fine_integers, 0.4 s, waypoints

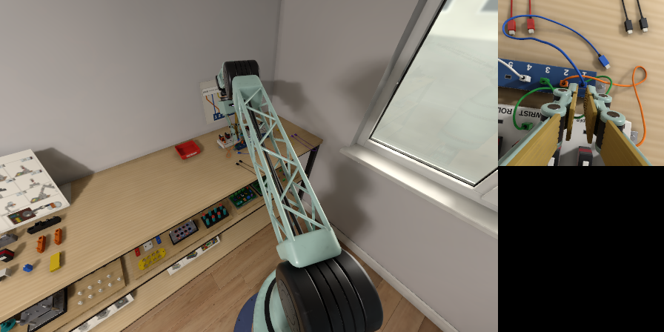R 917 -386 82, -33 1 -94, 0 100 1, 11. Base. Camera 47 160 751, 59 -44 -68, -60 -80 0
91652,-38588,8193,-39,-28084,-84,1073,0,0,0

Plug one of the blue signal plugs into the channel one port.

91560,-38344,6606,-86,-27951,59,0,13,-17,2
